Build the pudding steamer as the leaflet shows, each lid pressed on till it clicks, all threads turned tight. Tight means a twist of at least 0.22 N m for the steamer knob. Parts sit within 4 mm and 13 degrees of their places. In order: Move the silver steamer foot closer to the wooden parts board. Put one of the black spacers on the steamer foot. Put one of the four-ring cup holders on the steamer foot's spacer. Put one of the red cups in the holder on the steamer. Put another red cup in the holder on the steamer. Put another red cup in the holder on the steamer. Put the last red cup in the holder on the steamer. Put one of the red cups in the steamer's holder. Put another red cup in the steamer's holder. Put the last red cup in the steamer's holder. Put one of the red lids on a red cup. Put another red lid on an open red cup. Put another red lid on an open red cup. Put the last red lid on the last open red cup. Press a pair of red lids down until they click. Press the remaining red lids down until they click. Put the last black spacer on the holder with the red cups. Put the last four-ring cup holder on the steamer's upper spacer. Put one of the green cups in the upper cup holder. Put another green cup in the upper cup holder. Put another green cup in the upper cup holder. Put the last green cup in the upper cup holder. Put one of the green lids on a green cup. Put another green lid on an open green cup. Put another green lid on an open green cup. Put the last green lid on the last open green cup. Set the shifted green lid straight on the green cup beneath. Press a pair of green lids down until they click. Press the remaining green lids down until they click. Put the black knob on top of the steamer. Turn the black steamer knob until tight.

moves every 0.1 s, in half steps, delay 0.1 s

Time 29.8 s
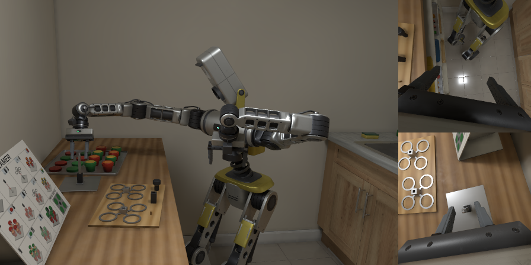C514 R378616597508588453401500484045e428577670 L532601549506591542599500486110e600559527

R542404485503502500500
R574436474503504500500
R595480469503506500500e504484542
R601522466503508500500e503496541
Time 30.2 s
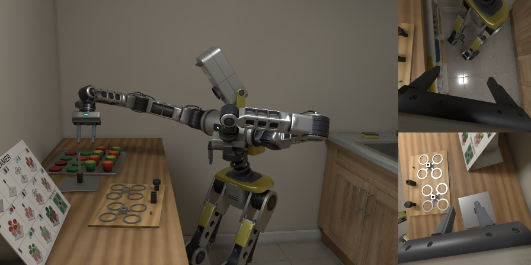C514 R390599593506589454401500486045e430569672 L532601549506591542599500486110e600559527

R599552467504508498500e501506528
R597568467503506497500e499512518
R594572467501506499500
R592572469503506500500
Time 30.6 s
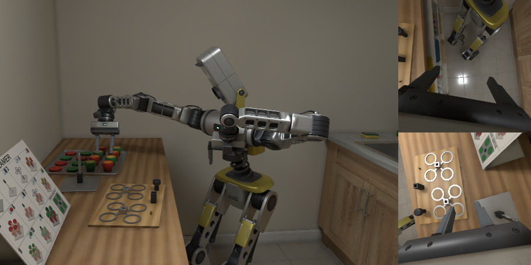C514 R411610586504590456400500491045e430569678 L532601549506591542599500486110e600559527

R590572469503506500500
R587570469503504500500
R569566477501504499500
R539558487
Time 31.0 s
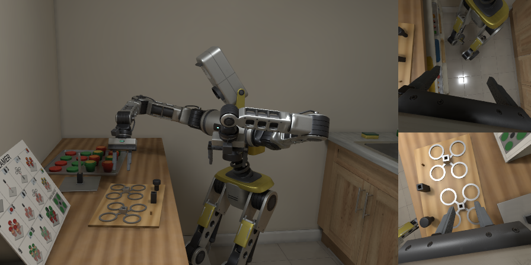C514 R429625579502591458400500495045e429571676 L532601549506591542599500486110e600558527

R514542497
R503524500500500500500
R501508499
R500504500
